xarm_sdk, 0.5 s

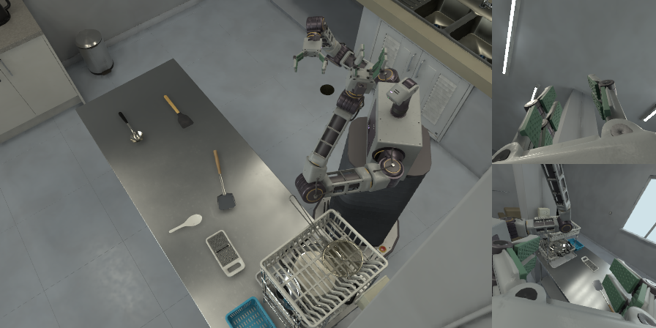R 430 -110 672, 2 95 -30, 100 -5 -8, 112. L 240 229 1109, -13 3 99, 99 3 13, 58. Camera 411 1201 2026, 13 -50 -85, -98 -17 -5
right.set_servo_cartesian([429.7, -110.2, 672.4, -164.8, -71.9, 72.8])
right.set_gripper_position(849)
left.set_servo_cartesian([239.9, 228.7, 1109.5, 7.6, -2.1, -88.5])
left.set_gripper_position(437)

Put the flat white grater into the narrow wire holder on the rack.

right.set_servo_cartesian([429.9, -110.4, 672.4, -165.0, -71.9, 73.0])
left.set_servo_cartesian([343.4, 295.6, 1076.5, -4.1, -18.0, -94.8])
